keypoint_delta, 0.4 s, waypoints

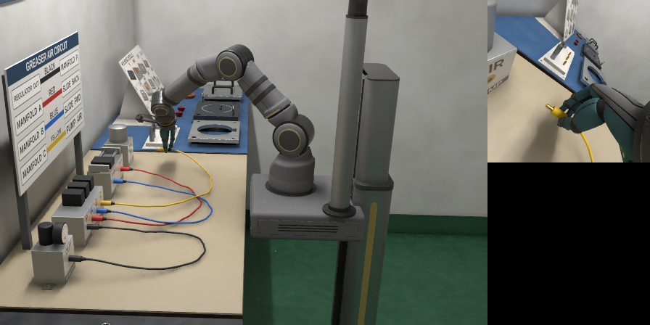R -245 677 1904, -6 100 1, 23 0 97, 7, tips 12 29 105, 21 48 106, 5 48 105. Base. Camera 1558, 1 35 93, 100 -3 0

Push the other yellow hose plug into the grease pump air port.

R448511500502501506496501493t504524490i497487494m499490495 B500500500
